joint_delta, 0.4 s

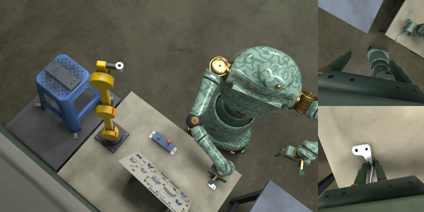R joints 84 7 -87 68 -143 99 43, 572 -11 13, 10 -2 -99, -17 -99 0, 24. L joints 145 52 -104 113 164 -123 102, 422 241 348, 0 0 -100, 0 -100 0, 110. Torso joints 240. Base. Camera 1002 -311 1877, -35 -8 -93, -39 92 7

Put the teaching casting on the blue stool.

R500500499499500500499476 B500500500
